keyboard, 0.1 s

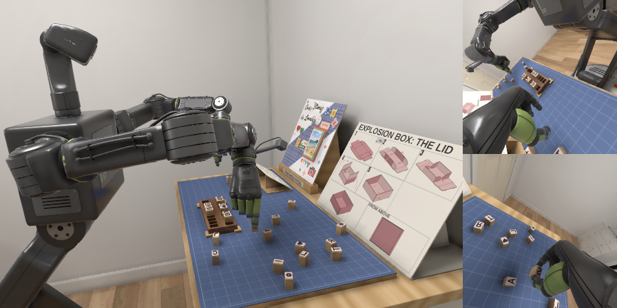R 33 369 730, 1 100 0, 0 0 -100, 8, tips 15 31 124, 15 63 125, 6 45 63, -10 43 56, -22 42 51. L -71 331 1166, 0 100 0, 10 1 100, 22, tips 15 -21 124, 15 -73 126, 7 -44 74, -10 -41 66, -21 -39 59. Base. Camera 456, -2 26 97, 100 7 0

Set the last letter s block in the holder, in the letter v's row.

R> a16 w16 e11 x8 thumb 0 1 0
